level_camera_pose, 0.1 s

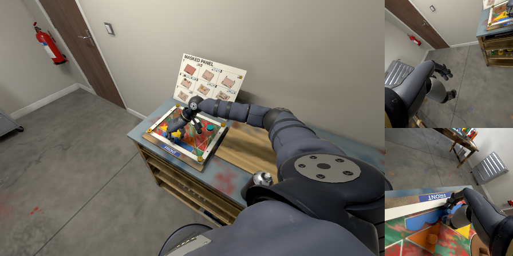R -81 581 432, 0 100 0, -98 0 -22, 25, tips 15 27 125, 24 67 126, 7 67 126, -10 40 66, -22 39 60. L -580 257 -38, 0 100 0, 17 0 -98, 34, tips 15 -22 124, 24 -72 126, 6 -71 125, -10 -40 66, -22 -39 60. Base. Head -30 49. Camera 1498, 0 75 66, 100 0 0
R480645358500600500402500478025t500500500i500500500m500500500r500500500l500500500 L355564241500600500517500402034t500500500i500500500m500500500r500500500l500500500 B500500500 E500500

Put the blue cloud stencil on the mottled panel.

R480641358 Lm500501500 E499500
